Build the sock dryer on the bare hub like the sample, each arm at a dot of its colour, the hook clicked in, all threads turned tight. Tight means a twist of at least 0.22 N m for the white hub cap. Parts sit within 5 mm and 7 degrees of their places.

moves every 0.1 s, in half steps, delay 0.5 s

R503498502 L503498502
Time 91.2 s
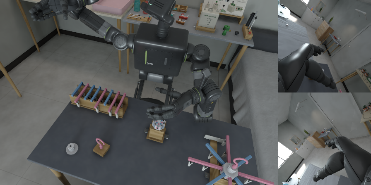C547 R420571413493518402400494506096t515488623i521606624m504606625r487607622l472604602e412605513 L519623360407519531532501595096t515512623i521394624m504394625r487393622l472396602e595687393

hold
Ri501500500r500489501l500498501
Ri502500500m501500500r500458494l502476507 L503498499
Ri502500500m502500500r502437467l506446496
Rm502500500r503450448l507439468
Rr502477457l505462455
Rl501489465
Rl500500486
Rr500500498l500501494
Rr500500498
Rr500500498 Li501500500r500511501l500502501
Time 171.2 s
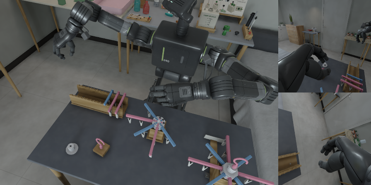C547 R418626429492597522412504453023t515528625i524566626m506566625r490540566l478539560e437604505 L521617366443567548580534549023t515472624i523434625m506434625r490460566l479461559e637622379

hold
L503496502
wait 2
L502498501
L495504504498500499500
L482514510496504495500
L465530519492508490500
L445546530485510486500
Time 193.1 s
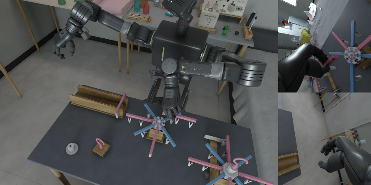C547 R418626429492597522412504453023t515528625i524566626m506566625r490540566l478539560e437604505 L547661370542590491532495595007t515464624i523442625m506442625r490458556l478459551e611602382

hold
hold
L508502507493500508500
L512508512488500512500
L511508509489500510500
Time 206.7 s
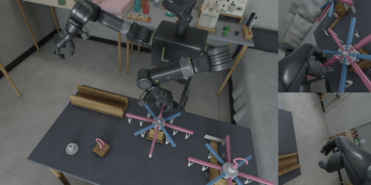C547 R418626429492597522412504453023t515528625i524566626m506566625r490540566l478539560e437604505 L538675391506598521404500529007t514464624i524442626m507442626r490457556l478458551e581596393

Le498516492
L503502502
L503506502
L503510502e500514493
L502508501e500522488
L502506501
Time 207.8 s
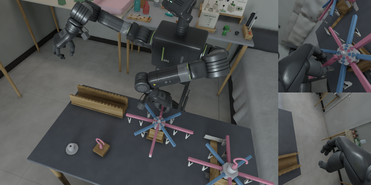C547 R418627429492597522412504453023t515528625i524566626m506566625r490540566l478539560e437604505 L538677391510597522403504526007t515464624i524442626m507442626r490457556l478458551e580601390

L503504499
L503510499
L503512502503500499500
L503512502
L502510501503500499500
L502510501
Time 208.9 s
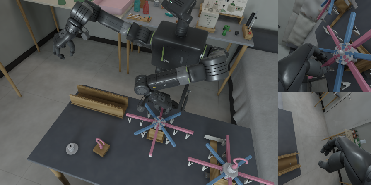C547 R418626429492597522412504453023t515528625i524566626m506566625r490540566l478539560e437604505 L538681391510597524403504526007t515464624i524442626m507442626r490457556l478458551e579604389

hold
hold
R504506486498496499500t500497500i500503500m500503500 L502498501503500499500t502487496i499506498m499508497
R506516466498490499500t500491500i500509500m500509500 Lt500497499i500501499m500502499
R509530442497484498500t500489500i500511500m500511500 Lt500501500i500499500m500499500
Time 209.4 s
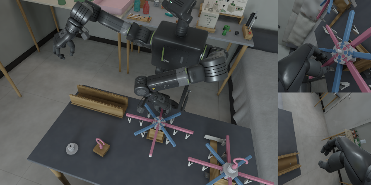C547 R418626429492597522412504453023t515528625i524566626m506566625r490540566l478539560e437604505 L538682391510597524403504526007t515464624i524442626m507442626r490457556l478458551e579605389

R513542421496478495500 Lt500501500i500499500m500498500
R512554402492472493500e499502451 Lt500501500i500498500m500498500
R515560390491466492500e500504442 Lt500502500i500497500m500498500
R515564383490466494500e502510436 Lt500507500i500493500m500494500r500501502l500501501
R515564383490466494500e503516429 L503494502t501506500m500495499r500504503l501502505
R516566381490466494500e506520424 L503476502i500497500r500502506l500501503
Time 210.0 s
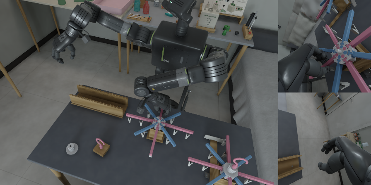C547 R419630423492598521414504448038t515520625i524574626m507574625r490540566l478539560e436604502 L538682391511596525403504526009t514465625i524441625m507441626r490457556l478458551e579606389

R515564383490466494500e510522422 L504452500497502501500r500501504l501502504
R514564384490466494500 L513426494496508502500r500500503l501502503e512440526
R514562384490466494500 L524408487495516501500r500500502e527424533
R514562384491466492500 L545402476489530503500r500500502l500500502e552422527
R514564387490468494500 L564408464485544502500r500500502e576430518
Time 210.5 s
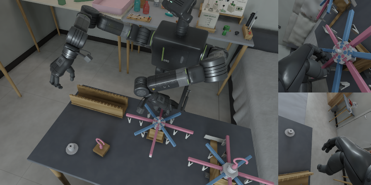C547 R421645397493599513431505428046t515516625i524577626m507577625r490540566l478539560e437605487 L538682391511596525403504526021t514471625i524435626m507435626r490459557l478459553e579605389

R512570402491472495500 L576410455482552503500r500500502l500500501
R511576420493476496500 L582406454480556502500r500500502l500500501e609438524
R508578449495484497500 L582404454479556504500r500500502e620440533
R503578472496492500500 L581404455479558504500e631454535
R502578489496496500500 L584404455479558504500e644474533
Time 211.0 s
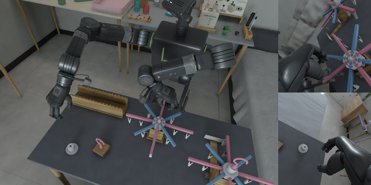C547 R424661367497600505455504411046t515516625i524577626m507577625r490540566l478539560e441613466 L542665388512597519407504536023t515473625i524435626m507434625r490460563l479462558e585591394

R502574497 L584408455480558502500e650498530
R503566499 L585406453480558502500
R503550499 L583406452479558504500e657552515
R503528502 L581410455479554504500e645580504
L577416458482550503500e625598494
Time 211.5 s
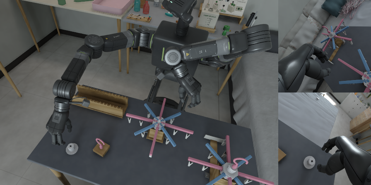C547 R426680350501600501471501404046t515516625i524577626m507577625r490540566l478539560e447627450 L561642376512599497433511573023t515473625i524435626m507434625r490460566l478461559e614576400

L567430463485542502500e591594492
L553444471487534502500e565580493
L536460480490526501500e540558496
L523472488493516500500e523536497
L512484496496508500500
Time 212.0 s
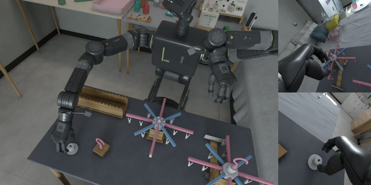C547 R426695349501600500472500404046t515516625i524577626m507577625r490540566l478539560e448634448 L580620363502597476474524594023t515473625i524435626m507434625r490460566l478461559e652584406

hold
hold
hold
hold
hold
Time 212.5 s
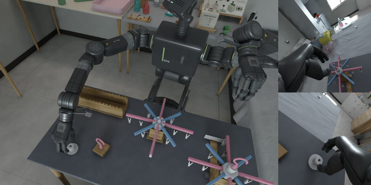C547 R426695349501600500472500404046t515516625i524577626m507577625r490540566l478539560e447635449 L592607356493594467499533594023t515473625i524435626m507434625r490460566l478461559e667601404

L498498503
L497500505
hold
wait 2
R501510503
R500522504
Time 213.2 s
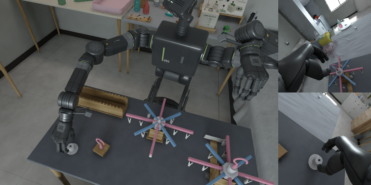C547 R426695349501600500472500404046t515516625i524577626m507577625r490540566l478539560e447634449 L592606356493594466500534594023t515473625i524435626m507434625r490460566l478461559e668602405

R500534504
R500534504
R500532504
R500528504
R500516504501500503500
hold
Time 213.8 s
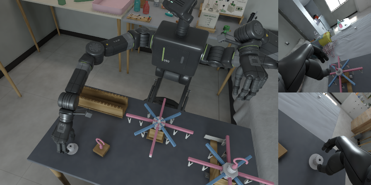C547 R426697349501600500472500404046t515516625i524577626m507577625r490540566l478539560e447636448 L592607356493594466500534594023t515473625i524435626m507434625r490460566l478461559e668602404

hold
hold
Rt500504500i500497500m500497500
Rt500507500i500494500m500495500
Rm500495500
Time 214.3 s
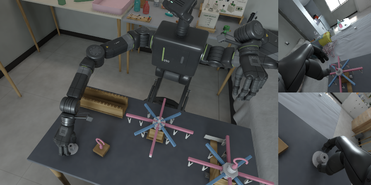C547 R426705350500600500472500404046t515516625i524577626m507577625r490540566l478539560e448640448 L592607356493594466500534594023t515473625i524435626m507434625r490460566l478461559e668602404

Rt500505500i500494500m500495500
Rt500505500i500494500m500495500
Ri500494500m500495500
Rt500505500i500494500m500495500
Rt500505500i500494500m500495500
Rt500501500i500498500m500499500
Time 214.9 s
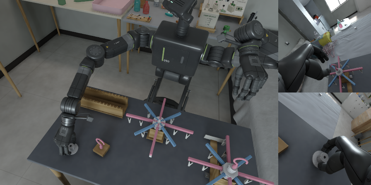C547 R426705350500600500472500404036t515522625i524572626m506573625r490540566l478539560e448639448 L592607356493594466500534594023t515473625i524435626m507434625r490460566l478461559e668602404

Rt501506498i499497499m500498499l501500499
Rt501511497i499495498m500497498r500500497l501500498
Rt502514496i499494498m500495498l501500497
R502494501r500500497
R502476501i499493498m499494498r500500497l501500497
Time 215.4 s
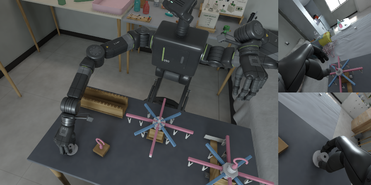C547 R426705350500600500472500404025t515526625i524565626m507566626r490540566l478539560e448639448 L592607356493594466500534594023t515473625i524435626m507434625r490460566l478461559e668602404

R502452501t501512497r500500497
R501416503r500500497l500500498e496456507
R501390503r500501497l500500498e497446505
R502370504e500438507
R507368504500496500500r500501497l500501498e504442505
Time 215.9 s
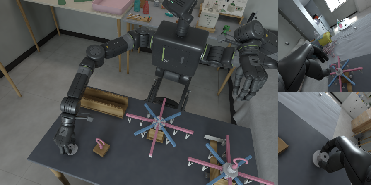C547 R426705350500600500472500404023t515528624i524565626m507566625r490540563l479539557e448639448 L592607356493594466500534594023t515473625i524435626m507434625r490460566l478461559e668602404

R522368506500488500500e505442508
R540376510501478498500e505448510 L499498502
R567408517501464498500r500501499l500501499
R588438521500450500500
R605474524500442500500 L501498503
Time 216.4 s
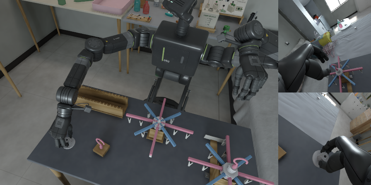C547 R426685350500600500472500404023t515528624i524565626m506566625r490540559l479540554e447629450 L592607356493594466500534594023t515473625i524435626m507434625r490460566l478461559e668601404

R609488524500440500500r499501499l500501499
R609498524500438500500e495508504
R612498523501438498500e502508497
R612500523501438498500e507508488
R614498524501438498500
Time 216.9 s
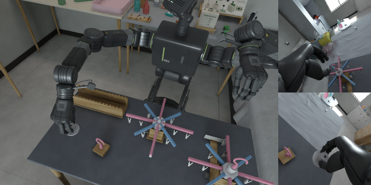C547 R438660352500600500494500400023t515528624i524565626m506566625r490542557l478541552e446618454 L592607356493594466500534594023t515473625i524435626m507434625r490460566l478461559e667601404

R611500525500438500500
R609498524498440499500
R611498525499438497500
R608498526501440498500e532506459
R611498525500438500500e540502454
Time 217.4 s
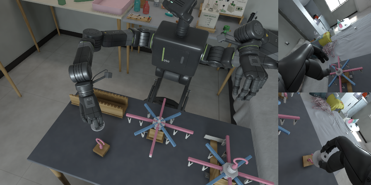C547 R465658357499600500545500411023t515528624i524565626m506566625r490542556l478542551e445620455 L592606356493594466500534594023t515473625i524435626m507434625r490460566l478461559e667601404

R611498525500438500500e546504451
R609498524500440500500t500512497i499492498m501495498r500501500e552506449
R609496524500440500500
R605498524500442500500
R600498523501444498500
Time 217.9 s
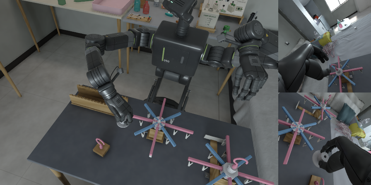C547 R492658363500600499583500445023t515528624i524565626m506566625r490542556l478542551e450623447 L592607356493594466500534594023t515473625i524435626m507434625r490460566l478461559e667601404

R584498520501454498500
R569500518500462500500
R544510513500474500500e536502480
R524518507500486500500
R507514504
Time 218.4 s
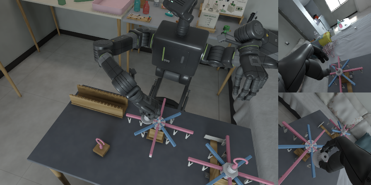C547 R519658368500600499600500494023t514528624i524564626m507566625r490543556l478542551e463623435 L592607356493594466500534594023t515473625i524435626m507434625r490460566l478461559e668601404

hold
hold
hold
Rt502512497
hold
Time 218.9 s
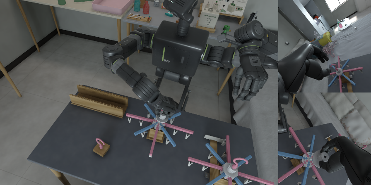C547 R534660371500600500597500523023t514528624i524564626m507566625r490543556l478542551e474625428 L592607356493594467500534594023t515473625i524435626m507434625r490460566l478461559e667601404

hold
R496498502
hold
hold
hold
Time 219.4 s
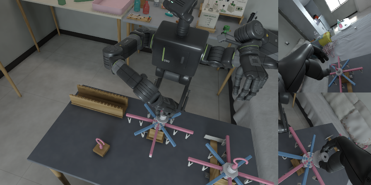C547 R535661371500600499597500523023t514528624i524564626m507566625r490543556l478542551e474625428 L592607356493594466500534594023t515473625i524435626m507434625r490460566l478461559e667601404

R498508508
R496520514498498499500
R493530519t503512497
R495532520
R494530517499500497500
R496524514
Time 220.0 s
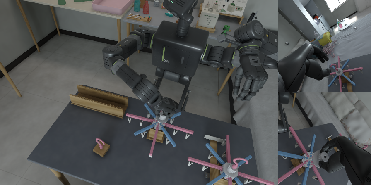C547 R534661371500600500597500523023t514528624i524564626m507566625r490543556l478542551e473625428 L592607356493594466500534594023t515473625i524435626m507434625r490460566l478461559e667601404

R497512510
hold
hold
hold
R499500502
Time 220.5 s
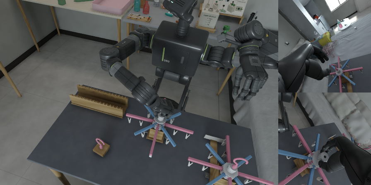C547 R533668375501600499597499524023t516527624i524564626m507566625r490543556l478542551e469630430 L592607356493594466500534594023t515473625i524435626m507434625r490460566l478461559e667601404

R500504500499500502500
R501508498
R500510500
R499510502
R498510503
R499508502
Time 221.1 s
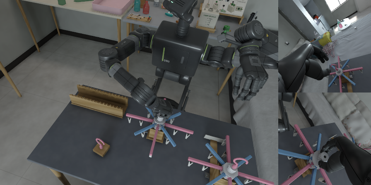C547 R533670376502600499597499524023t516527624i524564626m507566625r490543556l478542551e468631430 L592607356493594466500534594023t515473625i524435626m507434625r490460566l478461559e667601404

Re503496499
R499498502t500512497m499495499
Re501502498
hold
hold
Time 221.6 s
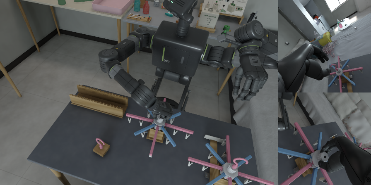C547 R533673375501600498597499524023t516527624i524564626m507566625r490543556l478542551e468632430 L592607356493594466500534594023t515473625i524435626m507434625r490460566l478461559e667601404

hold
hold
R499498502500514500500
R499498502500530500500
R499498502500554500500
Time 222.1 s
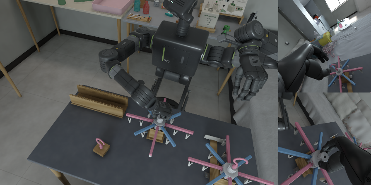C547 R533673375501600499597499524023t516527624i524564626m506566625r490543556l478542551e468633430 L592607356493594467500534594023t515473625i524435626m507434625r490460566l478461559e667602404

R499498502499576502500
R501498503500590500500e454456542
R501498503498596499500e462430543
R501498503498592499500
R501500503498586499500e500420523
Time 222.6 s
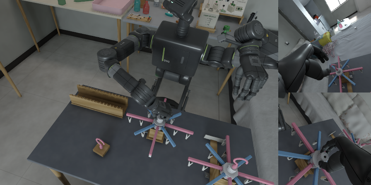C547 R533673375501600499599500511023t515527624i524564626m506566625r490543556l478542551e466632431 L592607356493594466500534594023t515473625i524435626m507434625r490460566l478461559e667601404

R502498501500582500500
R501498503500582500500
R501500503500582500500e522476490 Le502500501
R499500502498586499500e522514476
R500500500498596499500
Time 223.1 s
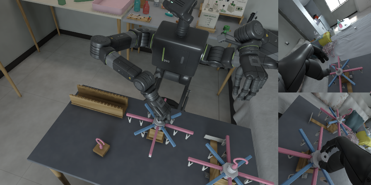C547 R534673375499600498581500441023t515527624i524564626m506566625r490543556l478542551e457621441 L592607356493594466500534594023t515473625i524435626m507434625r490460566l478461559e667602404

R500498500498608499500
R501498498500616500500
R501498498500618500500
R500498500500620500500e605492449
R500498500499618502500e598512454
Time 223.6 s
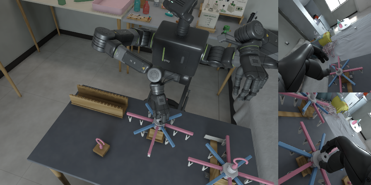C547 R534673375498600499523500403023t514527624i524564626m506566625r490543556l478542551e461610441 L592607356493594466500534594023t515473625i524435626m507434625r490460566l478461559e667601404

R500498500499618502500e587556450
R500500500500618500500
R499500502501610498500t505512497i498493498
R501500503501596498500e571510482
R501500503501574498500e557486495
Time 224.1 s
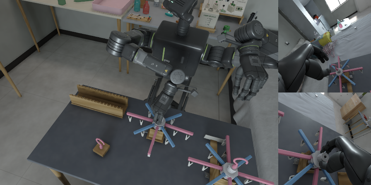C547 R534673375498600501434499425023t513527624i524563626m506566625r490543556l478542551e480608430 L592607356493594466500534594023t515473625i524435626m507434625r490460566l478461559e667601404

R501498503500552500500e545480499
R501498503501528498500
hold
hold
R501500503501496498500t503510498i499494498m500495498
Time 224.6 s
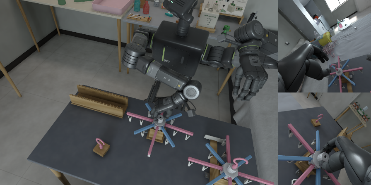C547 R533673374498600501400498505023t513527624i523563626m506566625r490543556l478542551e498617421 L592607356493594466500534594023t515473625i524435626m507434625r490460566l478461559e667601404

R501500503501490498500t501504499i500498499m500498499
R501500503499468495500t500499500i500501500m500501500e473504502
R499500502500442488500i500501500m500501500
R496500502502412480500t499498500i500501500m500502500
R495498501506392475500t499497500i500501500m500502500e405482529
